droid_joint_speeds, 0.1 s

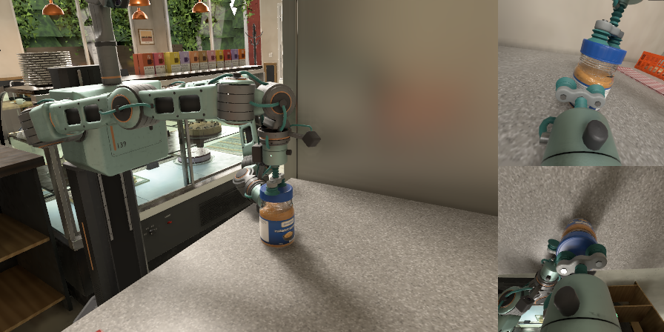R joints 106 -9 -1 18 -44 -86 -140, 721 -96 129, 0 -1 -100, 20 -98 1, 0. L joints 104 -1 25 85 -40 51 120, 700 -53 59, 84 -55 0, -55 -84 0, 0. Torso joints 604. Camera 1076 -688 419, -55 77 -32, 82 57 -5

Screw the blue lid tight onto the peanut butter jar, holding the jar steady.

[-0.06, -0.02, -0.04, -0.02, 0.02, 0.05, -0.01, 1.00, 0.00, 0.00, 0.00, 0.00, 0.00, 0.00, 0.00, 1.00, 0.000]
